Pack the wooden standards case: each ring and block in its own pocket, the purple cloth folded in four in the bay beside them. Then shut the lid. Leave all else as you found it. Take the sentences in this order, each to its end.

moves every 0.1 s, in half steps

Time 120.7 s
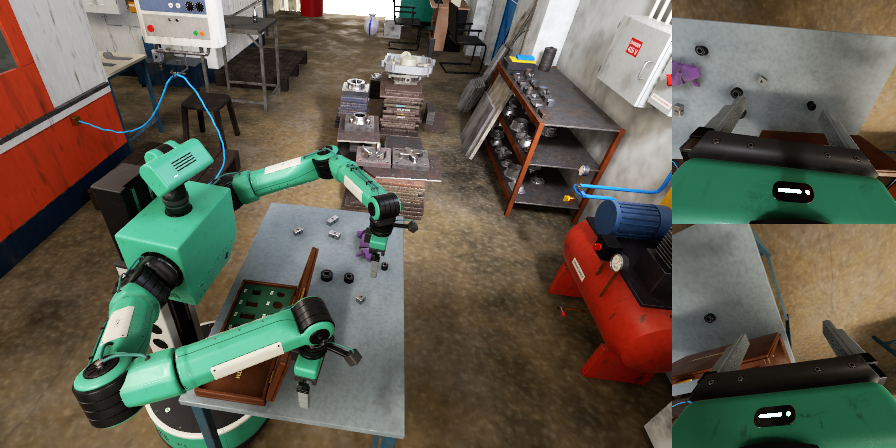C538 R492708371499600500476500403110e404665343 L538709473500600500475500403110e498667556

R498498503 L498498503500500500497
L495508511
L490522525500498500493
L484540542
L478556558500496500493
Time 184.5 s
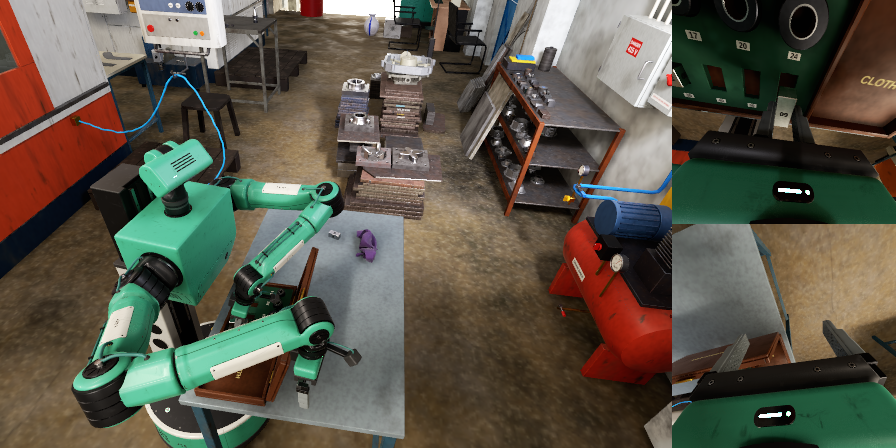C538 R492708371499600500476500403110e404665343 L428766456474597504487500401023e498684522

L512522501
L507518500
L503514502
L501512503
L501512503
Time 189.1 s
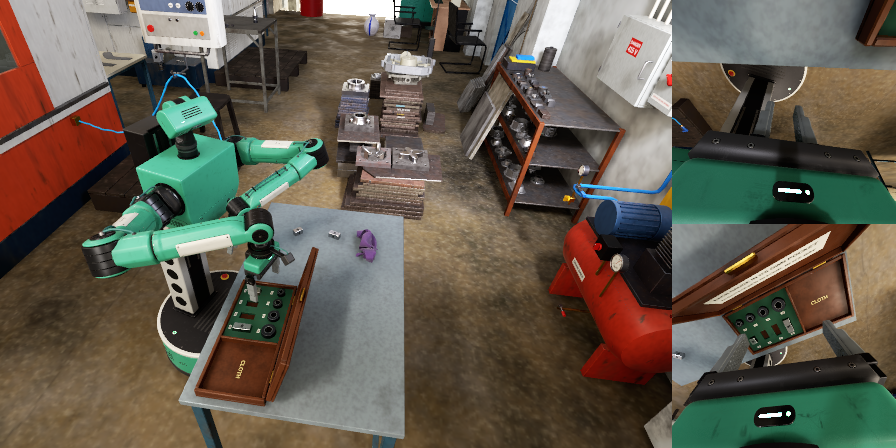C538 R455708444499600501462500408110e364665430 L406758537475597508471500404028e483680596

hold
hold
hold
R507498526 L522498514
R516496554500500500493 L546496528499500497500
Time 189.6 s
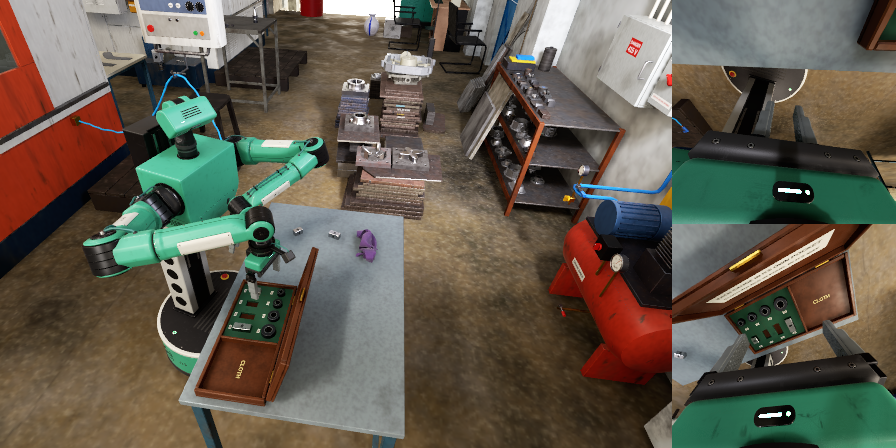C538 R456708448499600501462500408109e365665430 L409758539475597508471501404028e484680597

R530496585 L575494546498500496500
R536498601500502500496e557476526 L590494556499500494500
R537498609e560470533 L600494560499500494500
R536498611500502500495 L600494560499500494500
R537498609 L599494557499500494500
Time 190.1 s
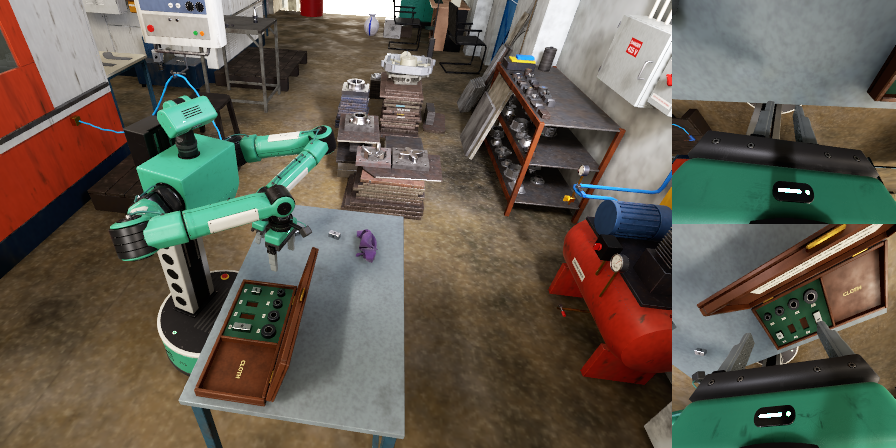C538 R466708474499600500460500408094e379658437 L434756553479598506471500404028e491679623

R537498609501502498496e569478544 L599494557497500493500e506496605
R537498609e570476550 L601494558499500494500
R536496611500502500495e571478555 L600494560500500493500
R537498609e572484558 L601494558500500493500
R537500609501502498496e570486561 L599494557499500494500
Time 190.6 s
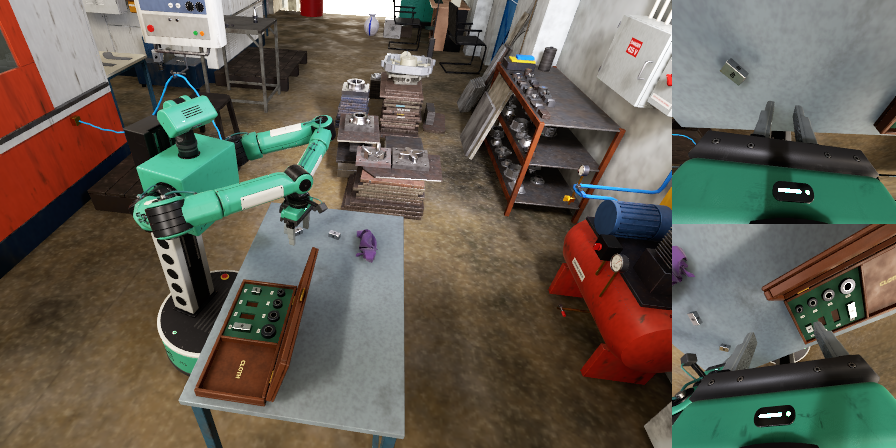C538 R476708503499600500459500409081e397652451 L461755568484599505471500404028e491679651

R536506608e569490566 L599494557499500494500
R535514605500500500495e570496568 L599494557500500493500
R535526603500500500500e570506568 L599492557500500493500
R535538598501502498495e566512566 L599492557499500494500
R533550594 L599494557497500493500
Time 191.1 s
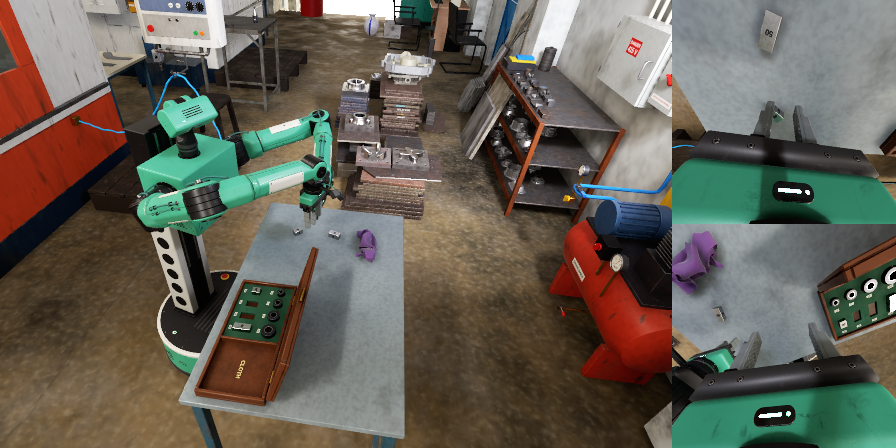C538 R486715530499600500457500409071e414651468 L488754583489599503471500404028e486681671

R532560589501502498496 L599494557498500492500
R529566587 L600494555
R529568582501502498495 L599492554499500494500
R529570582e552536573 L599492554500500493500e490504522
R526568583498502499496 L597494556500500493500e493502514
